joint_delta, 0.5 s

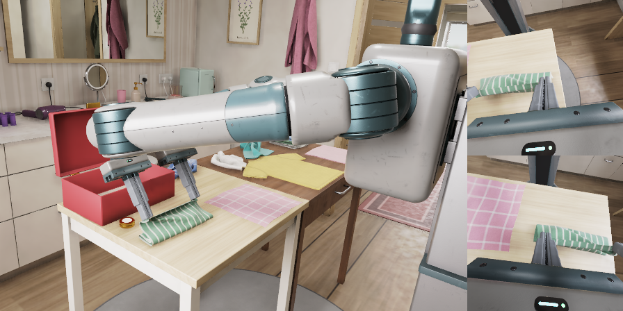R joints 81 -8 -109 39 -57 96 -136, 583 69 72, -57 1 -82, 1 100 1, 2. L joints 76 30 -91 66 103 -105 37, 584 259 73, -56 0 -83, 0 100 0, 2. Torso joints 735. Base. Camera -111 859 534, 55 -78 -30, -80 -59 7

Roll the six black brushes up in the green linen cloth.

R462442490348486539420498 L484468494428484499455498 B500500500
